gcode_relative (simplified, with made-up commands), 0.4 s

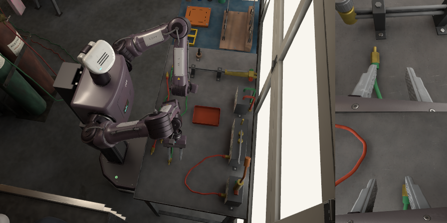R 384 -163 72, 7 -61 -79, -99 -11 0, 45. L 401 277 72, 12 59 -80, 98 -18 1, 46. Base. Camera 528 -597 1493, -14 43 -89, 98 19 -7

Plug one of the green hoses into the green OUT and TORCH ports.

T1 G91 G1 X-27.6 Y23.4 Z-8.3 A0.1 B0.1 C-7.4 S44.9
T2 G91 G1 X-26.3 Y24.0 Z-8.6 A-0.1 B0.3 C7.0 S45.7
